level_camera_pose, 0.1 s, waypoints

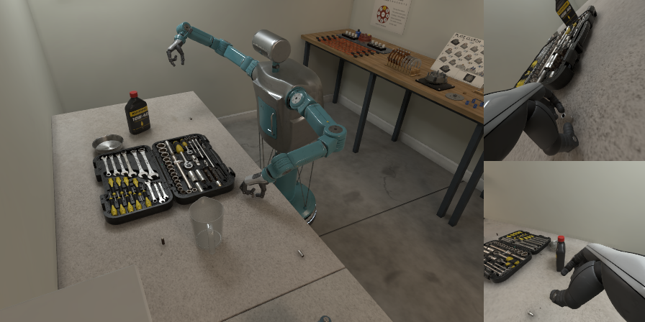R -354 666 1901, 32 78 -53, -86 0 -51, 21, tips 15 22 124, 15 72 125, 6 44 74. L 50 950 1096, -5 100 -2, 97 5 -24, 13, tips 17 -27 106, 17 -67 108, 7 -43 74. Base. Camera 1807, 0 57 82, 100 -1 0
R412667725532578447414500449021t500500500i500500500m500500500 L512737524495600498597505476013t500500500i500500500m500500500 B500500500

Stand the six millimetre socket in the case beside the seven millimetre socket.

R411667725531579447414500449020i500499500m500500499 L512737524493599485595502470013t500501501
